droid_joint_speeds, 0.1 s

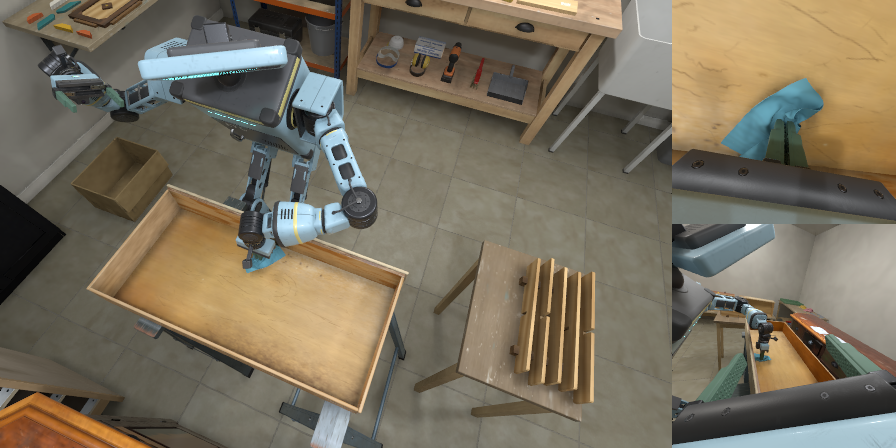R joints 44 54 38 130 -50 72 -43, 352 -291 437, 36 93 -7, 85 -30 43, 110. L joints 111 47 -96 114 -99 77 68, 456 186 46, -1 -9 -100, 0 -100 9, 3. Torso joints 358. Base. Camera 830 587 1093, -48 -17 -86, -36 93 2

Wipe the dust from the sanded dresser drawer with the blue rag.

[0.00, 0.00, -0.01, 0.00, 0.00, 0.00, 0.00, 0.00, 0.05, 0.45, -0.07, 0.05, -0.15, 0.24, -0.32, 0.95, 0.000, 0.000, 0.000, 0.00]
